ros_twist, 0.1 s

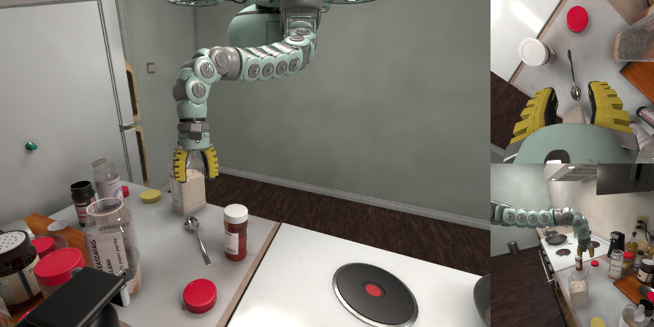R 539 -395 194, 23 -2 -97, 9 -99 5, 47. Camera 1078 -460 450, -87 30 -39, 32 95 2

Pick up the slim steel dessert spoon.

twist: {linear: {x: 0.000, y: 0.002, z: -0.094}, angular: {x: 0.00, y: 0.00, z: 0.00}}
gripper: {position: 0.045}
